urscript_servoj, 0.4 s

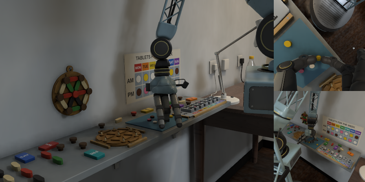R joints 37 35 29 138 -32 19 -97, 460 -46 17, -7 13 -99, -45 88 14, 10, tips 0 -20 158, 30 118 162, 0 14 160, -30 118 163. Torso joints 490. Camera 169 947 340, 37 -91 -19, -93 -37 -4
servoj([0.6494, 0.6096, 0.5114, 2.4053, -0.5612, 0.3312, -1.6981])
rq_move(238)
set_thumb([0.000, -0.020, 0.158])
set_index([0.030, 0.118, 0.162])
set_middle([0.000, 0.014, 0.160])
set_ring([-0.030, 0.118, 0.163])
set_torso([0.490])

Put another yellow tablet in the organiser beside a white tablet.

servoj([0.8508, 0.5417, 0.5931, 2.4184, -0.4966, 0.4118, -1.8776])
rq_move(255)
set_thumb([0.000, -0.017, 0.157])
set_index([0.030, 0.106, 0.171])
set_middle([0.000, 0.010, 0.158])
set_ring([-0.030, 0.106, 0.171])
